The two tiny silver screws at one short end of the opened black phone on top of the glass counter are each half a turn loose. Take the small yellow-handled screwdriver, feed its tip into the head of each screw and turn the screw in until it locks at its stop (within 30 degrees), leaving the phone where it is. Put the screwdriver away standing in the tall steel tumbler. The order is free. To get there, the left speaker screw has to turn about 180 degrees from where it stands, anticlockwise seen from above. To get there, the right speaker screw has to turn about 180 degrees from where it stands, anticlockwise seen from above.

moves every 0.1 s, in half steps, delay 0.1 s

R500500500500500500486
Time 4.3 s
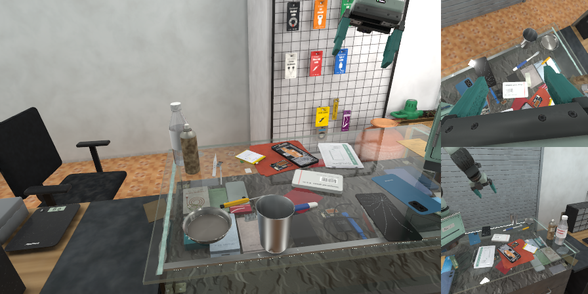C525 R573524401463578449407473525094e648421407

R483502506502494502500
R456506513505484507472
R425516521511472511500
R404528526516462514482
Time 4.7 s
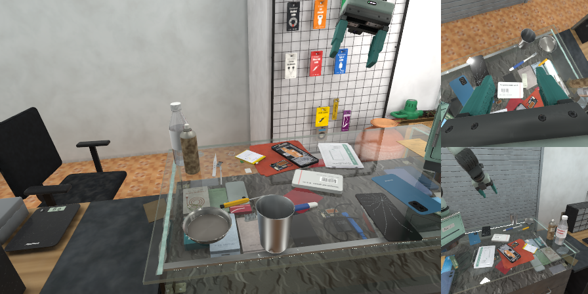C525 R562526405466579448406467510059e639422411

R396540527520458515500
R396550525520456515486
R395560521522454515500
R399568516525452513490
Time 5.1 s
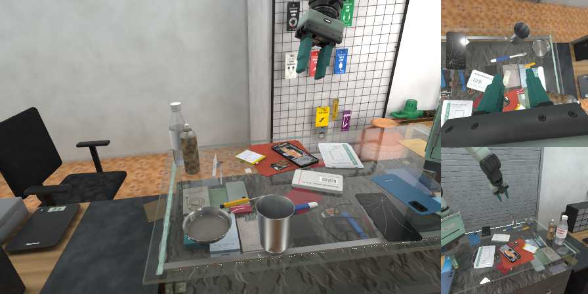C525 R544535409474583450411460480038e616431419

R406574508527450513500
R411580505529450512500
R416586497531446512500
R421590490531444510500
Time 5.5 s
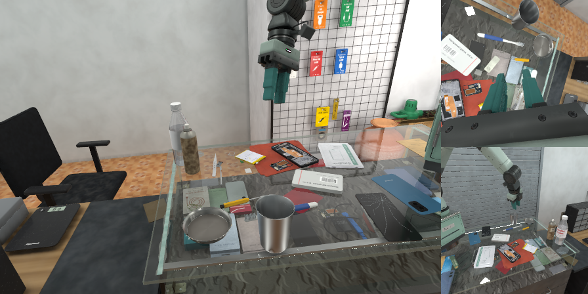C525 R525551410484590459429461441028e595445420

R428592483531440510500
R433592475529438508500
R438592468529436508500
R442594460531434506500
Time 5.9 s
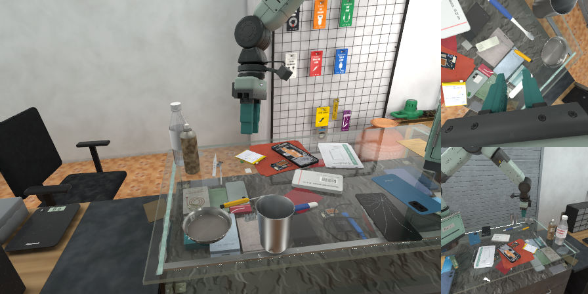C525 R511571405494596474465474410028e578463413

R451590454531434506500
R460588449530432504500
R469582446526436503500
R476568451522446503500
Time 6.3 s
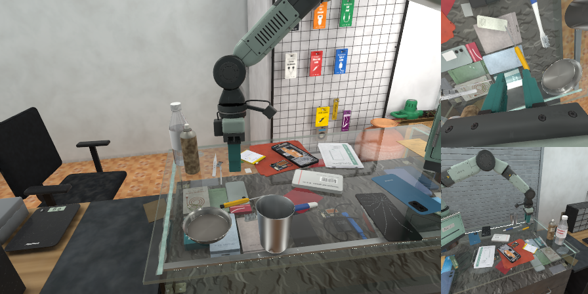C525 R501590394500600494516494401028e568483400

R484546464514462502500
R493526477508478501500
R497508494504492501500
hold
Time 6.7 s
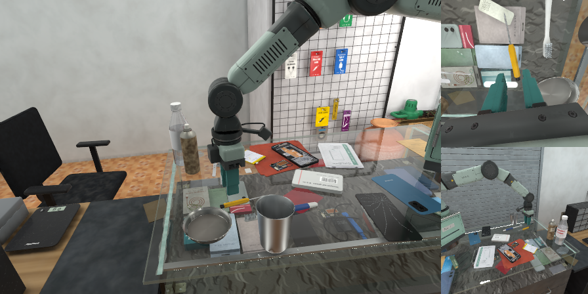C525 R500595390500600500530500405028e567490395

R500500500
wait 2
R490508497
R477520491
R471536486
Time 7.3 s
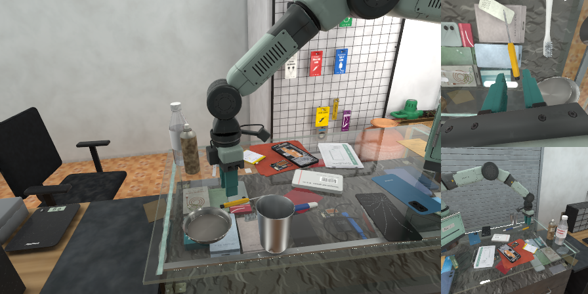C525 R498597389500600500530500405028e566494394

R477548489
R487548494
R494536497
R496520499
